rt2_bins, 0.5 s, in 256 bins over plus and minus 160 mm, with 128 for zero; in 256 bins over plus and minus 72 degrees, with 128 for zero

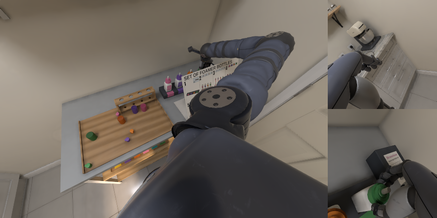R 285 -798 126, 0 1 -100, 9 -100 -1, 33, tips 15 23 124, 24 72 126, 6 70 125, -10 42 57, -21 41 52. L 428 420 316, 32 11 -94, -88 -32 -34, 96, tips 15 12 123, 21 -106 124, 4 -106 125, -13 -107 122, -28 -104 102. Base. Head -54 55. Camera 91 -58 633, 34 -46 -82, -81 -59 0

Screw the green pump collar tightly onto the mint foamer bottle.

0 129 127 128 127 128 34 205 128 127 129 128 128 128 128 128 128 128 128 128 128 129 127 128 128 128 128 128 128 0 128 128 128 128 128 128 128 128 128 128 128 128 128 128 128 128 128 128 128 128
